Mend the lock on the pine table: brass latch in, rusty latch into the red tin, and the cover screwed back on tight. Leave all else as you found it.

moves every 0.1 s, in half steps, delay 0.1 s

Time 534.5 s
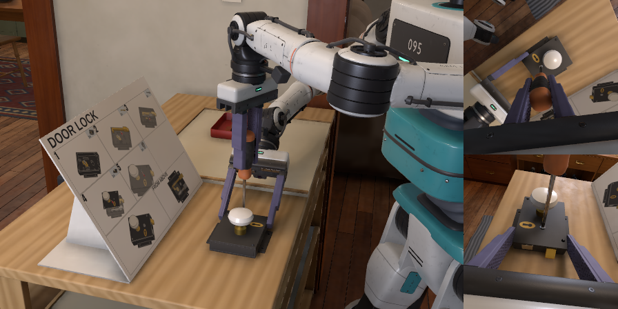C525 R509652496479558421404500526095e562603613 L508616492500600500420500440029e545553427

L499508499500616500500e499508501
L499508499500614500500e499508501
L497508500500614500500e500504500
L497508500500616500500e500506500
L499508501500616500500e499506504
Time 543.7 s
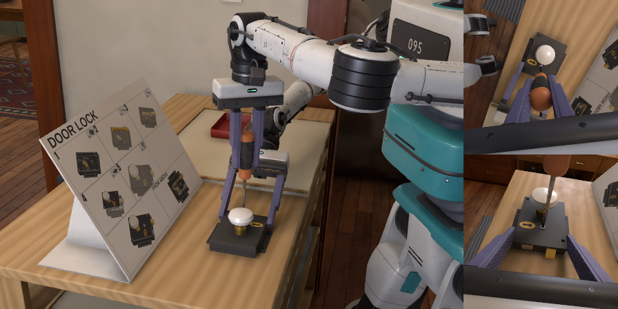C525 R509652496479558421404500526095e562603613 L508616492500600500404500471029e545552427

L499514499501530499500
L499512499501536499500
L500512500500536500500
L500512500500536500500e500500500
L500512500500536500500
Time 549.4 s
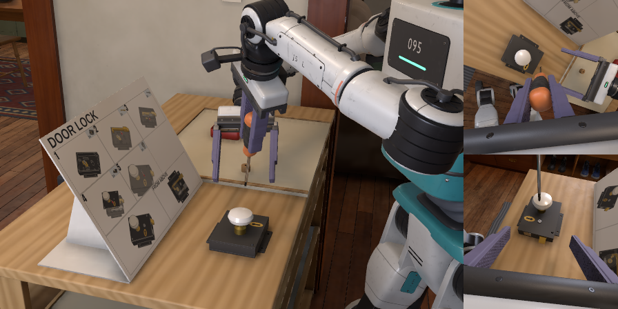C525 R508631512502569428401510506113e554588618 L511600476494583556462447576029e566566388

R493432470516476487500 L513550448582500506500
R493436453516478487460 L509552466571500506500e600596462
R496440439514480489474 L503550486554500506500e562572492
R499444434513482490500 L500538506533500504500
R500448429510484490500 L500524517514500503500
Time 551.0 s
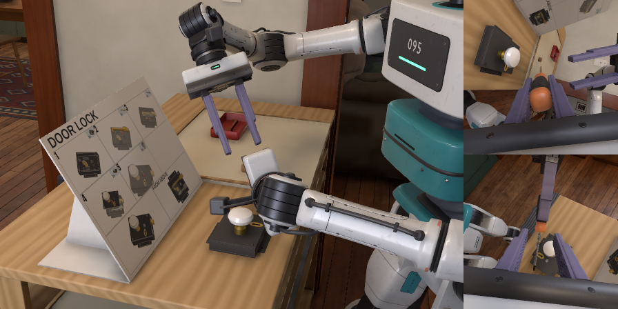C525 R507603483535579449406529479049e523577575 L513615471491537592466412532029e588592379

R509518489497502500500
R513526482
R516534479
R517536475
R517536475
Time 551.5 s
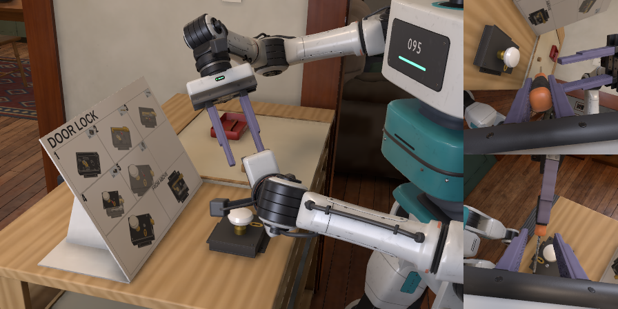C525 R510610479535578448406529480049e524582574 L513615471491536593466411531029e589592379

R513532479
R511524486
R507514490
R503506494
hold
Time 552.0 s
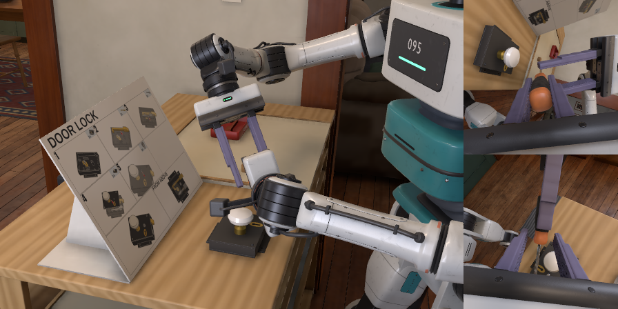C525 R513617474535578448406529480049e525585572 L513615471491536593466411531029e589592379

hold
R500500500499500499460
R500500500499500499460
R500500500500500500460
R500500500501500501462
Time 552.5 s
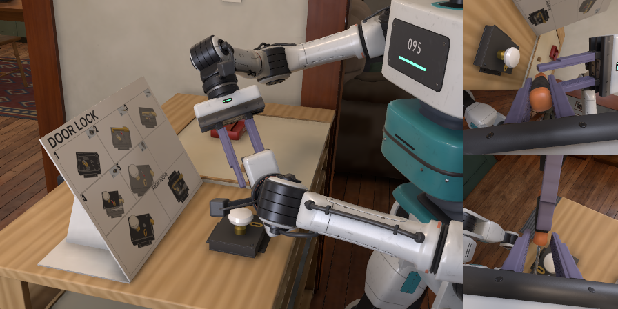C525 R513617474535578448406529480027e525585572 L513615471491536593466411531029e589592379

hold
R500500500500500500500
L500498500499500499500
hold
hold
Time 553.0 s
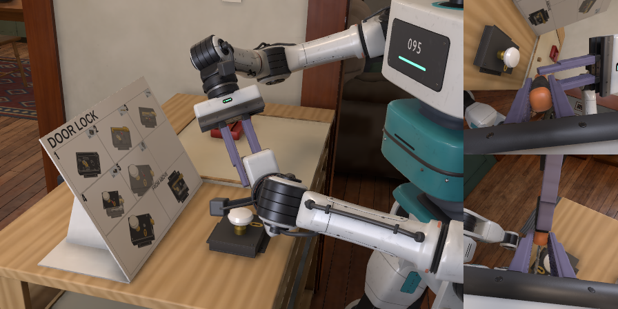C525 R513617474535577448406529480026e525585572 L513614471491536593466411531029e589592379

hold
hold
L500500500500500500525
hold
hold
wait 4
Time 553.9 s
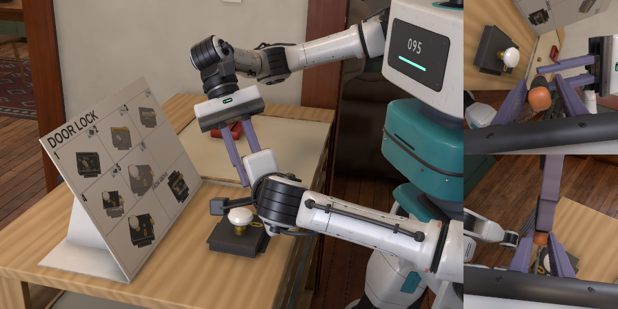C525 R513617474535578448406529480026e525585572 L513614471491536593466411531054e589592379

hold
R500500503 L501496487
R499500507 L503490472
R499502516 L504480448
R496504527501502501500 L507472428
R489508548503504503500 L507466417e524472476
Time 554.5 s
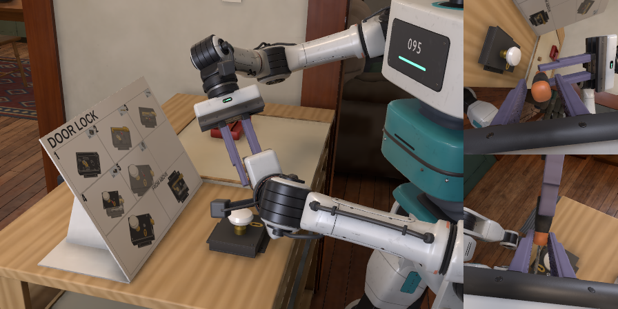C525 R513617477535578448406529480026e525585575 L514611462491536593466411531054e593589376

R486512571506506503500 L509466418e521470479
R483514593507508504500 L507472428e518478484
R483516610510510507500 L506478443e513486490
R491520619510512507500 L503484463e506490494
R498520620510514507500 L501490479
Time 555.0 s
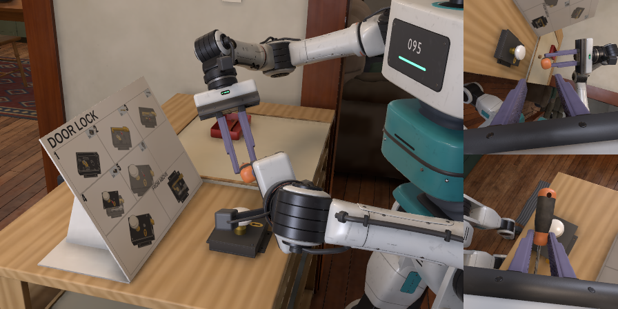C525 R509621501526583451404524490026e533584597 L516604443491536593466411531054e597583372

R503520619511512509500 L501496490
R505518619513512507500
R505518619513512507500
R504520620511512506500
R497520619510512507500
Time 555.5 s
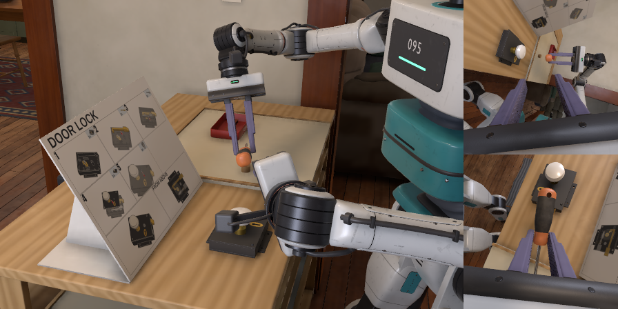C525 R509627534513589457401516504026e552577620 L516603440491536593466411531054e597583372

R487518620511512509500
R474516619513512507500
R460516616510512507500
R446516613508510506500
R435514610508510506500
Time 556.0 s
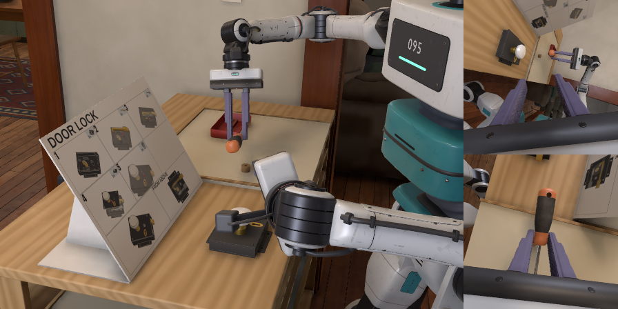C525 R502631567502593464402509517026e565569630 L516603441491536593466411531054e597583372

R426512605510510507500
R419512597510508507500
R415512590508508506500
R414514583507508504500
R421520568506506506500
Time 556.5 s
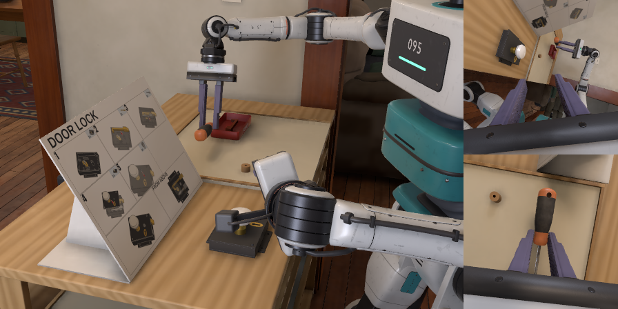C525 R481635595495595470403503525026e557574624 L516603441491536593466411531054e597583372

R429528551
R441536531
R453542515504502501500
R469542508
R480536503
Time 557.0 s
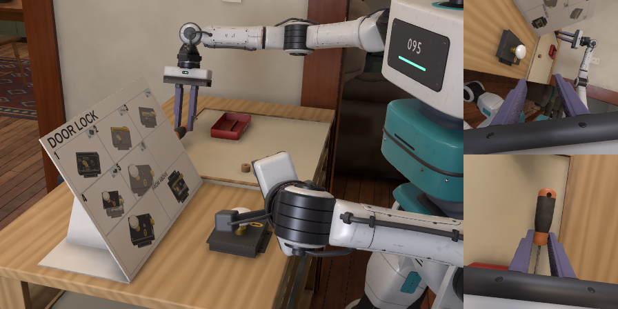C525 R465644605493596473404501527026e543578613 L516603441491536593466411531054e597583372

R490528499
R496520499
R500514500
hold
R499502499
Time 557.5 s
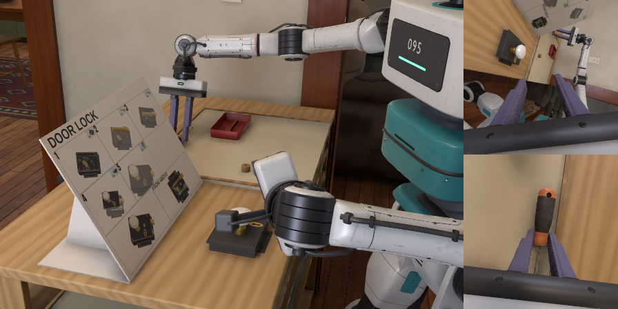C525 R463651606492596473404500528026e542580611 L516603441491536593466411531054e597583372

hold
hold
hold
R500498500500500500520
hold
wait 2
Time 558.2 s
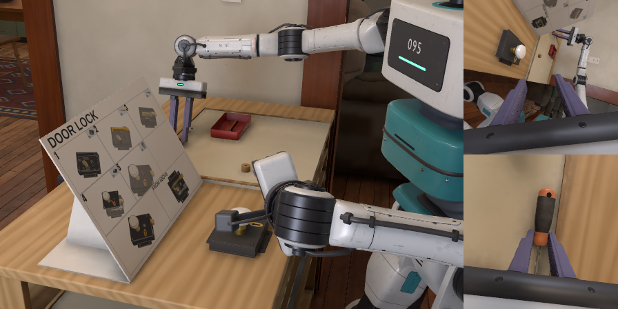C525 R463651606492596473404500528026e542579610 L516603441491536593466411531054e597583372

hold
hold
hold
hold
R501496501
R501488501
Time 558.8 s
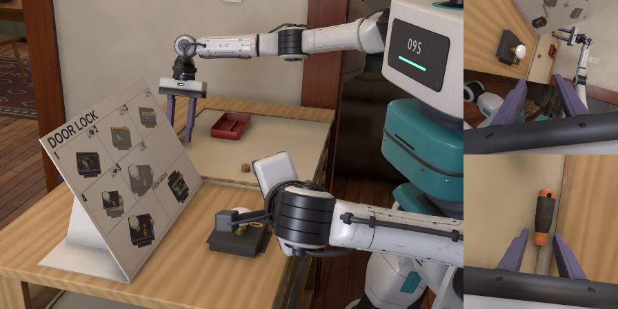C525 R463650606492596473404500528046e542579611 L516603441491536593466411531054e597583372

R500474500
R501464501
R504452501
R507444499
R513438496
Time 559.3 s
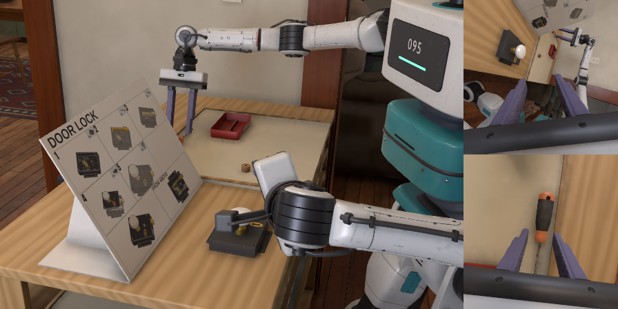C525 R464641606492596473404500528046e544575614 L516603441491536593466411531054e597583372

R518432490
R527426487
R534426483
R531432483
R525442486
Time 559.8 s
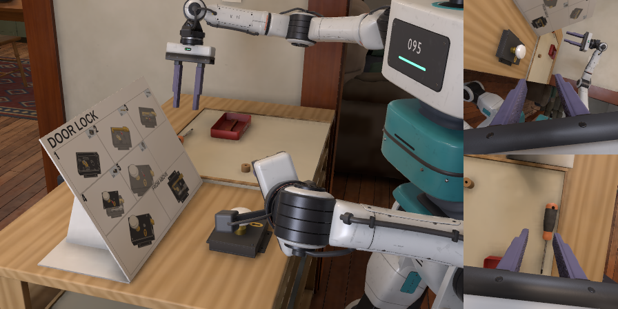C525 R470621603492596474404499528046e550570621 L516603441491536593466411531054e597583372

R518460490
R511476494
R506490497
R501498499
hold
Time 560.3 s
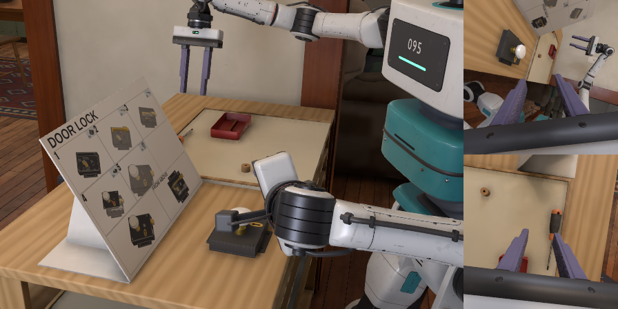C525 R474613601492596473404500528046e552568622 L516603441491536593466411531054e597583372

hold
hold
hold
hold
hold
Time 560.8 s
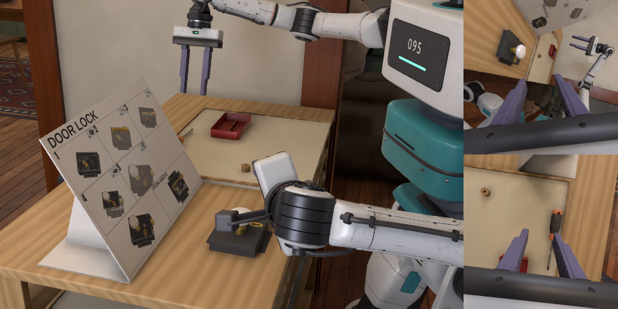C525 R474613601492596473404500528046e552568622 L516603441491536593466411531054e597583372

hold
hold
hold
hold
hold
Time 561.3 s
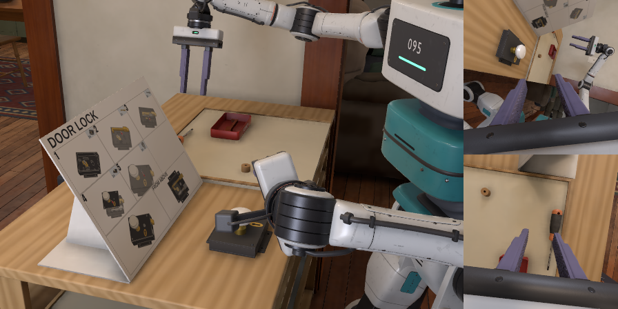C525 R474613601492596473404500528046e552568622 L516603441491536593466411531054e597583372

done
